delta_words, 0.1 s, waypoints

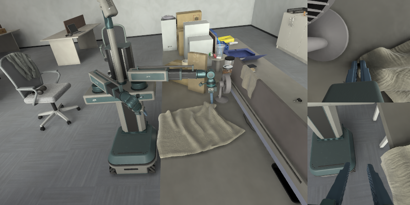R -162 790 1114, 15 82 56, 97 0 -25, 37. L 384 832 1262, 8 99 -9, -33 -6 -94, 6. Camera 848, -6 53 85, 99 10 0

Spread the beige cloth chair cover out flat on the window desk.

R up 1 tipaway 0 L near 1 tipaway 0 close 6
